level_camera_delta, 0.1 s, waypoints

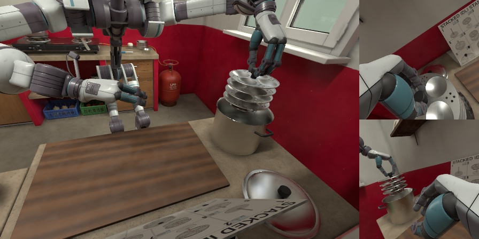R -122 283 503, 67 54 51, 72 -31 -62, 23, tips 21 36 153, 34 79 155, 9 80 155. L 279 159 553, -1 100 -1, -36 1 93, 21, tips 21 -35 153, 34 -77 154, 10 -76 154. Base. Camera 480, 5 58 81, 100 -8 0

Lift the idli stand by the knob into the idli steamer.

R499499501500499500501t500500500i500500500m500500500 L503498500500499500485t503471490i497516494m498515493 B500500500
